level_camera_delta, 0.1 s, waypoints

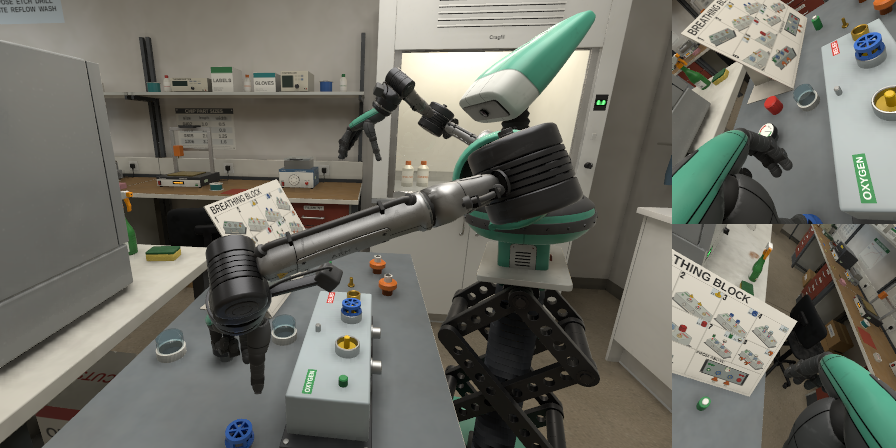R 69 81 992, 0 100 0, -88 0 48, 96, tips 15 -12 123, 21 106 124, 4 106 125, -13 107 122, -28 104 102. L -114 333 405, 2 100 2, 34 1 -94, 48, tips 15 -15 124, 24 -78 126, 7 -78 125, -10 -40 66, -21 -39 60. Base. Camera 438, 0 28 96, 100 -1 0

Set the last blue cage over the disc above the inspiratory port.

R500500500 L479525476500478501500t499500500i500500500m500500500l500500500
